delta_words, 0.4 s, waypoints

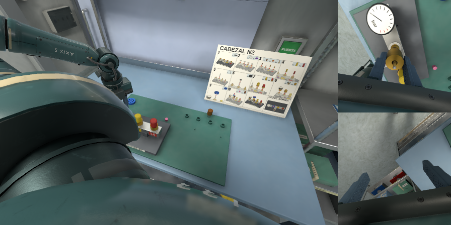R 386 228 -14, 0 100 0, -68 0 73, 110. L -196 413 425, -1 100 0, 80 1 59, 33. Base. Head 47 46. Camera 558, 0 72 70, 100 0 0

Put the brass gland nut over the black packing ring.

R right 0 L down 4 away 1 close 12 B500500500
